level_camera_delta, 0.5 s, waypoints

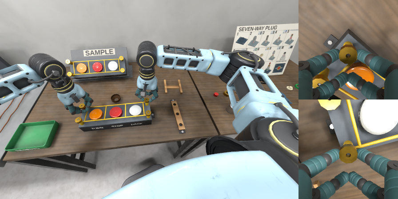R -8 428 335, 0 100 0, -99 0 17, 19, tips 18 -17 130, 19 18 131, -19 6 127, -19 -6 127. L -296 428 269, 0 100 0, 68 0 73, 19, tips 19 17 131, 19 -18 131, -19 -6 127, -19 6 127. Base. Camera 524, 0 80 59, 100 0 0

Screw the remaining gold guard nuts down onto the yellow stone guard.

R516500482499659500485t500513496i500481492m500493497r500507497 L476500496500659500485t500487495i500521492m500507497r500494497 B500500500
